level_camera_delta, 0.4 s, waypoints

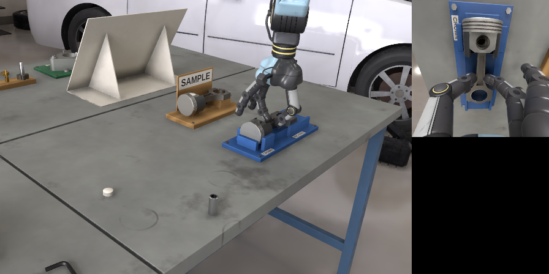R 207 428 1065, 0 100 8, -74 -5 67, 13, tips 0 -19 175, 30 95 176, 0 17 177, -30 95 176. Camera 490, 2 42 91, 100 -5 0

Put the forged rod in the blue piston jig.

R499501496500500500487t500520491i500500500m500469485r500501500
